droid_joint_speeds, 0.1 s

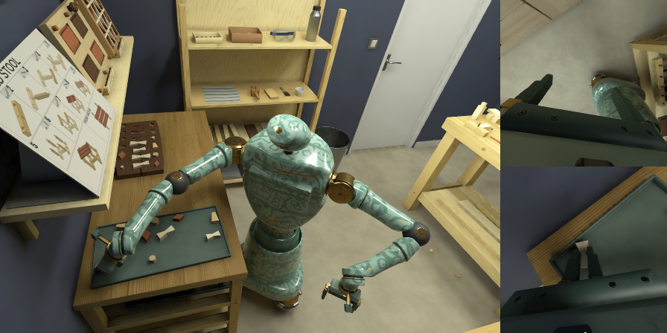R joints 104 23 -100 31 94 -98 -64, 725 -441 895, 15 -54 -83, -96 -27 0, 14. L joints 26 81 -45 124 86 -81 67, 348 383 701, 0 0 -100, 0 -100 0, 110. Torso joints 214. Base. Camera 1039 207 1869, -71 -28 -64, -43 90 8

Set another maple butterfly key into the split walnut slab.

[0.13, 0.04, 0.06, 0.05, 0.05, -0.17, 0.01, 1.00, -0.01, 0.01, 0.00, 0.01, -0.01, 0.01, 0.00, 0.00, 0.000, 0.000, 0.000, 0.00]
